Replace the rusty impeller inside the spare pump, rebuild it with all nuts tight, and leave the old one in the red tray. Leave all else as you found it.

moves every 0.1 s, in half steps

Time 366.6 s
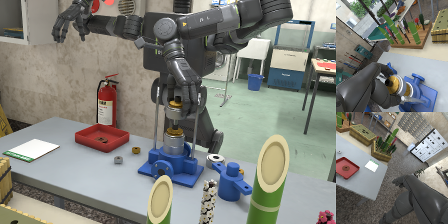C519 R408534559500600500451500413096t515488623i521606624m504606625r487607622l472604602e397522646 L516565448500600500443500582051t515488624i524420625m506422625r490457556l478458551e576493471

L501514502
L500510500
L502508499
L502504499
hold
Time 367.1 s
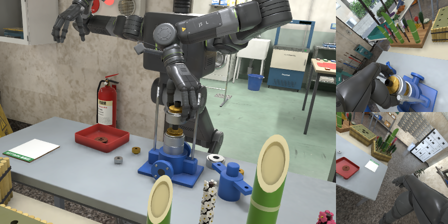C519 R408534559500600500451500413096t515488623i521606624m504606625r487607622l472604602e397522646 L516568449500600500443500582051t515488624i524420625m506422625r490457556l478458551e576495470

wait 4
L504498500
hold
hold
hold
L500502500
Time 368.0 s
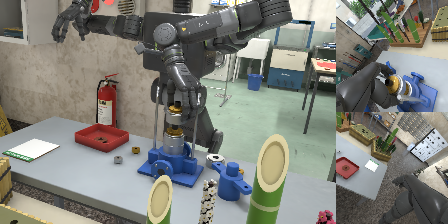C519 R408534559500600500451500413096t515488623i521606624m504606625r487607622l472604602e397522646 L516569449500600500443500582051t515488624i524420625m506422625r490457556l478458551e576495470

L500506500
L502510499
L502510499
L503510501
L503510501e496500500
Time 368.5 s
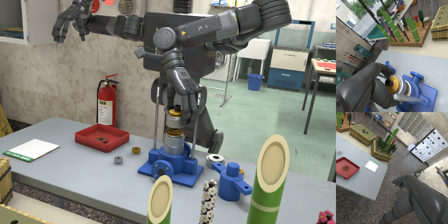C519 R408534559500600500451500413096t515488623i521606624m504606625r487607622l472604602e397522646 L516571449500600500443500582051t515488624i524420625m506422625r490457556l478458551e575496470

L503514501e496498500
L500516500e495502498
L501518502
L503518501
L503518501
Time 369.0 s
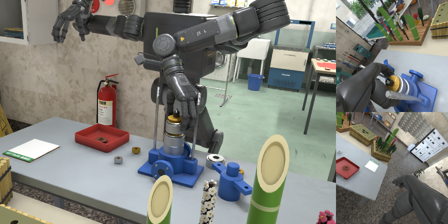C519 R408534559500600500451500413096t515488623i521606624m504606625r487607622l472604602e397522646 L516576449500600500443500582051t515488624i524420625m506422625r490457556l478458551e574498469

L503516501
L500516500
L503514501
L503514501
hold
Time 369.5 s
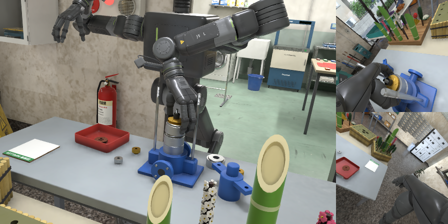C519 R408534559500600500451500413096t515488623i521606624m504606625r487607622l472604602e397522646 L516578449500600500443500582051t515487624i524420625m506422625r490457556l478458551e574499469

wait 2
L504506498
L504502498
L502498499
L502496499
hold
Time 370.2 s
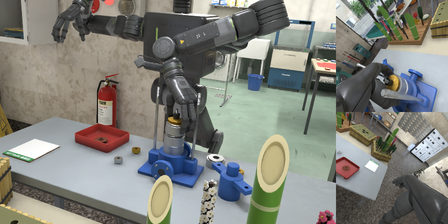C519 R408534559500600500451500413096t515488623i521606624m504606625r487607622l472604602e397522646 L516578449500600500443500582051t515488624i524420625m506422625r490457556l478458551e574499469

hold
hold
L500498500
L498498501
L496498502
L498498501
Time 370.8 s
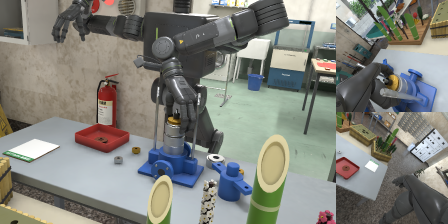C519 R408534559500600500451500413096t515488623i521606624m504606625r487607622l472604602e397522646 L515578449500600500443500582051t515488624i524420625m506422625r490457556l478458551e573499469

L500500500
L504504498
L504508498
L504508498
hold
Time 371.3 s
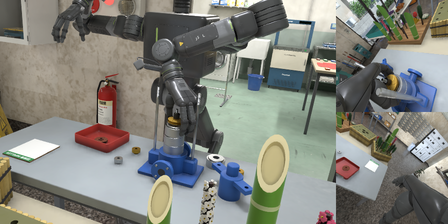C519 R408534559500600500451500413096t515488623i521606624m504606625r487607622l472604602e397522646 L516579449500600500443500582051t515488624i524420625m506422625r490457556l478458551e573500468

hold
L503502501t502483498i498510499m500507499
Lt501494500i499503500m500502500
Lt500501500i500499500m500499500
L502500499500500500500t500501500m500499500
Lt500501500i500498500m500498500
Lt500502500i500498500m500498500
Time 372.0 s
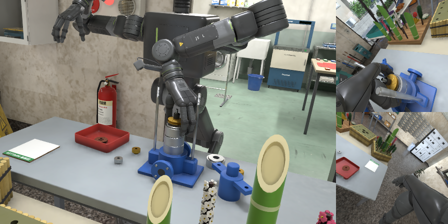C519 R408534559500600500451500413096t515488623i521606624m504606625r487607622l472604602e397522646 L516579449500600500443500582055t515490624i524418625m506421625r490457556l478458551e573500468

Lt500505500i500494500m500493500r500501501l500501501
Li500495500r500500503l501503503
Lt500503500i500497500m500495500r500502506l500501504
Lt499500500r500501504l500501503
L500496500t500499500m500499500r500502506l500500506
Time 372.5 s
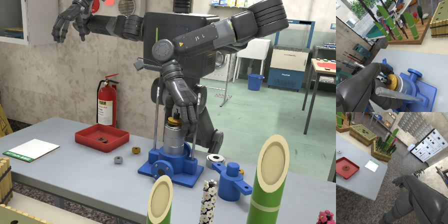C519 R408534559500600500451500413096t515488623i521606624m504606625r487607622l472604602e397522646 L516579449500600500443500582066t515494624i524413625m507414625r490459561l478460554e573500468

L500484500r500501505
L502466499r500502503
L502442499r500500502e514468511
L502422499e514458516
L503406501e515454520
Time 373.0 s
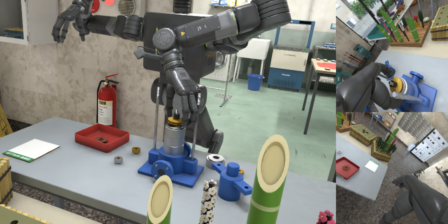C519 R408534559500600500451500413096t515488623i521606624m504606625r487607622l472604602e397522646 L516570449500600500443500582065t515494624i524413625m507413625r490460566l478461559e575495470

L503398501e518456521
L502396499e516458521
L499402498e512460521
L497422497500496500500
L493450494500494500500
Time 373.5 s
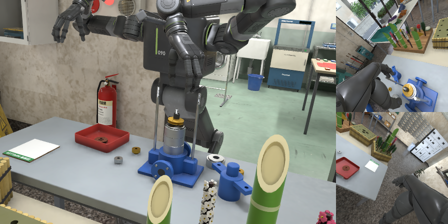C519 R408534559500600500451500413096t515488623i521606624m504606625r487607622l472604602e397522646 L516546449500600500442500582065t515494624i524413625m507413625r490460566l478460559e578485475

L493486494500494500500
L497512497
L500518500
hold
hold
